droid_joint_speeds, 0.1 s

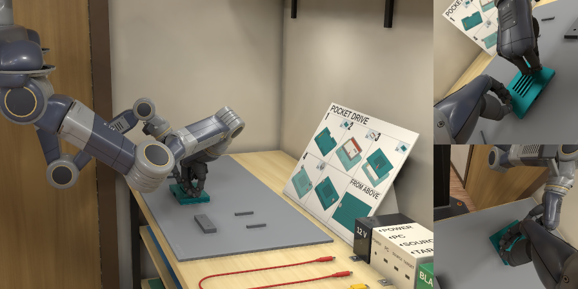R joints 12 61 -58 56 85 -93 -82, 502 -14 41, 0 -1 -100, -48 88 -1, 5, tips 14 35 124, 24 55 125, 6 56 125, -10 43 56, -22 42 50. L joints -6 19 -3 104 8 -87 -9, 500 108 40, -1 0 -100, -94 35 1, 6, tips 15 -36 124, 24 -57 126, 7 -57 125, -10 -40 60, -21 -39 54. Torso joints 587. Base. Camera 110 -1536 575, 28 93 -25, 96 -29 0

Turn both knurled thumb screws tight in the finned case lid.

[0.63, -0.61, -0.12, 1.28, -1.08, 0.87, 2.40, 1.00, 0.000, 0.000, 0.000, 0.000, 0.000, 0.000, 0.000, 0.000, 0.000, 0.000, 0.000, 0.000, 0.000, 0.000, 0.000, 0.47, 0.57, 0.01, -0.80, 1.39, -0.73, -2.26, 1.00, 0.000, 0.000, 0.000, 0.000, 0.000, 0.000, 0.000, 0.000, 0.000, 0.000, 0.000, 0.000, 0.000, 0.000, 0.000, -0.001, 0.000, 0.000, 0.00]
